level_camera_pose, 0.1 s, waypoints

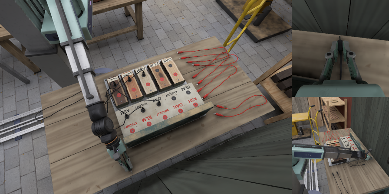R -92 767 -12, 44 58 -69, -84 0 -54, 12. Base. Camera 1606, -1 91 41, 100 1 0
R477692247544558431416500446012 B500500500

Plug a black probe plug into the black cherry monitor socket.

R475679247548568444424500435000
